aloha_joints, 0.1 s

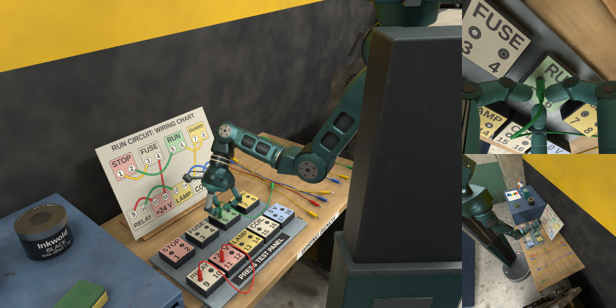R joints -59 19 84 41 -101 98, 229 383 72, 0 0 -100, 86 -51 0, 18, tips 0 -17 136, 15 9 136, -15 9 136. Torso joints 775. Base. Camera -655 310 757, 87 3 -48, 1 -100 -4
[-1.029, 0.327, 1.474, 0.710, -1.756, 1.714, 0.12, 0.000, -0.017, 0.136, 0.015, 0.009, 0.136, -0.015, 0.009, 0.136, 0.775, 0.000, 0.000, 0.000]

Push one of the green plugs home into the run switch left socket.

[-1.028, 0.329, 1.471, 0.710, -1.756, 1.714, 0.09, 0.000, -0.014, 0.136, 0.012, 0.007, 0.136, -0.012, 0.007, 0.136, 0.775, 0.000, 0.000, 0.000]
